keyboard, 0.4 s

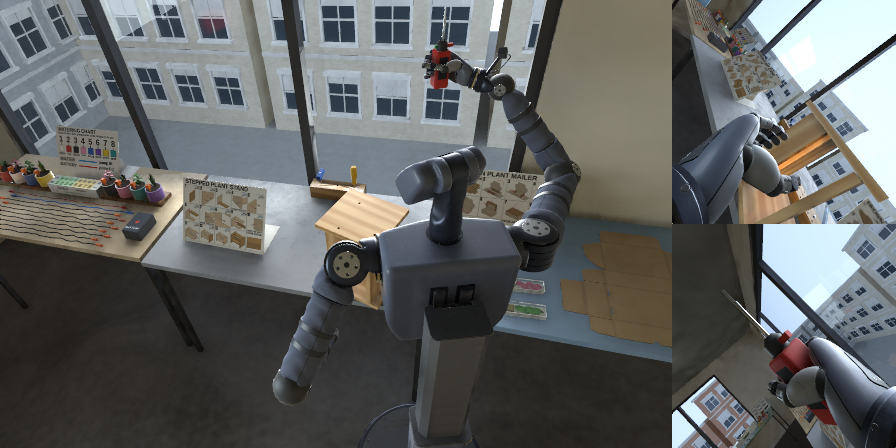R 208 532 1228, -97 -8 -21, -18 -28 94, 0, tips 24 33 125, 21 47 113, 6 33 95, -8 32 95, -26 44 104. L -92 1176 1015, 58 0 81, 81 0 -58, 56, tips 15 -12 124, 21 -83 126, 4 -83 125, -13 -83 121, -27 -85 109. Base. Camera 2225, -5 67 74, 100 8 0

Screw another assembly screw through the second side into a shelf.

R> f6 L> f6
